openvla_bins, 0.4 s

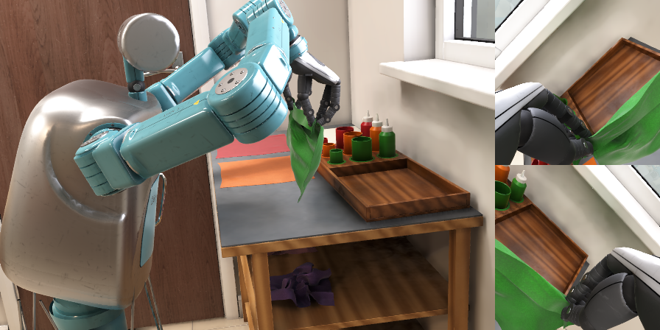R 140 -91 1080, -2 96 26, 99 -2 14, 0, tips 16 38 124, 21 50 126, 6 50 125. L 112 -142 1264, -2 96 27, -99 2 -15, 0, tips 15 -38 124, 21 -52 126, 2 -50 125. Base. Camera 442, -9 -96 -28

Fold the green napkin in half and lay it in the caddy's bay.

145 160 139 130 130 122 0 128 128 128 128 127 128 128 128 128 145 160 140 129 130 122 0 128 128 128 128 128 128 128 128 128 128 128 128
